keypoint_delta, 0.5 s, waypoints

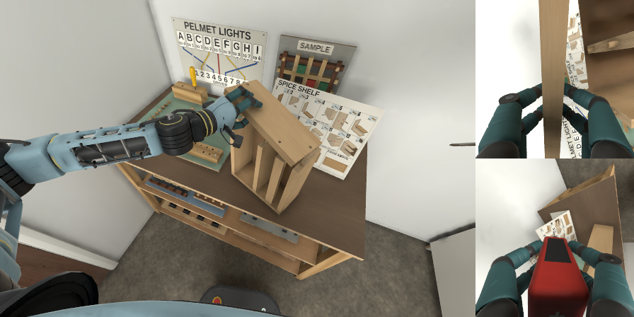R 438 189 179, 8 78 62, -72 48 -50, 33, tips 20 -23 130, 19 26 130, -19 23 130, -19 -25 131. L 37 312 423, 75 14 64, -25 97 8, 10, tips 18 13 129, 19 -14 130, -19 -14 130, -19 12 130. Base. Head 8 52. Camera 697, 0 79 61, 100 0 0

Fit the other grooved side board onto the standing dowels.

R500499499490508493511494508t499536481i499446454m499449459r499554454 L518585509502452509486470513t500465476i500549450m500549449r500452453 B500500500
